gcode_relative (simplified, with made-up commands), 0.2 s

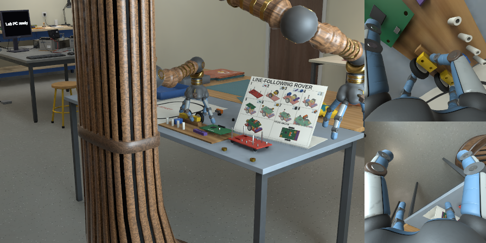R 514 -631 968, 0 0 -100, 0 100 0, 195, tips 0 -110 179, 109 0 179, 0 109 179, -109 0 179. L 543 277 825, 0 0 -100, -100 2 0, 42, tips 0 30 178, 131 0 169, 0 -32 178, -133 0 168. Base. Camera -1030 -1512 1467, 61 74 -27, 77 -64 -1

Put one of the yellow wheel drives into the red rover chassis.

T2 G91 G1 X0.0 Y0.0 Z0.0 A0.0 B0.0 C0.0 S27.6
T2 M100 (index) -4.8 0.0 3.1
T2 M100 (ring) 4.9 0.0 3.1
